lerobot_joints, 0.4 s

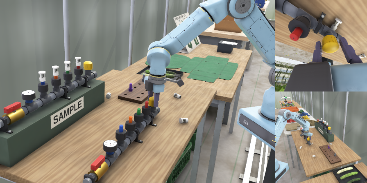R joints 7 40 -6 94 -9 55 -29, 599 -102 87, 0 0 -100, -1 -100 0, 45. Torso joints 514. Base. Camera 1078 882 571, -35 -86 -37, -93 36 5
{"j1.pos": 6.7, "j2.pos": 39.6, "j3.pos": -6.1, "j4.pos": 94.0, "j5.pos": -9.0, "j6.pos": 54.6, "j7.pos": -29.2, "grip.pos": 62, "t1.pos": 513.5, "forward.pos": 0.0, "left.pos": 0.0, "turn_left.pos": 0.0}

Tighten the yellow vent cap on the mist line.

{"j1.pos": 17.6, "j2.pos": 38.0, "j3.pos": 8.3, "j4.pos": 97.6, "j5.pos": -21.1, "j6.pos": 52.6, "j7.pos": -72.6, "grip.pos": 62, "t1.pos": 513.5, "forward.pos": 0.0, "left.pos": 0.0, "turn_left.pos": 0.0}
